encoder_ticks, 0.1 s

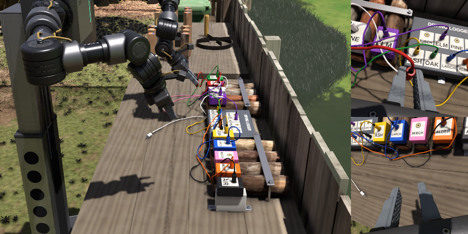R joints 70 78 -69 115 -62 5 -69, 477 -401 1145, 33 41 -85, 33 -89 -30, 27. L joints 91 17 -120 114 -69 -52 6, 560 162 1046, 66 4 -75, -1 -100 -6, 13. Torso joints 917. Base. Camera 537 -1652 1701, -3 91 -42, 100 4 0
2849,2939,1261,3360,1341,2108,1263,27,3081,2246,680,3342,1260,1461,2113,13,917,0,0,2048

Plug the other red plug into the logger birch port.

2849,2940,1261,3363,1341,2107,1265,27,3043,2221,683,3256,1372,1392,2021,0,917,0,0,2048
